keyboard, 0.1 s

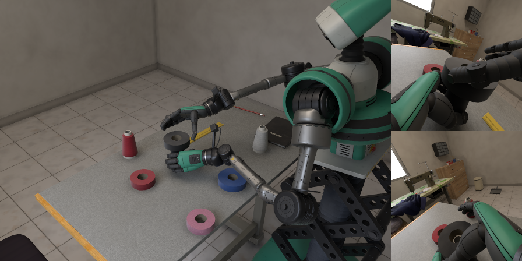R -60 708 1110, -43 56 -70, -89 -12 44, 96, tips 15 -17 120, 21 110 121, 4 111 123, -12 112 119, -28 110 99. L -67 818 1110, -47 52 71, 87 12 49, 48, tips 16 -14 124, 21 -75 126, 4 -79 125, -12 -79 122, -28 -74 109. Camera 1615, 0 53 85, 100 -1 0

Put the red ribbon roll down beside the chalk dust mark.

R> d15 r11 w4 L> r7 x15 thumb -1 -1 0
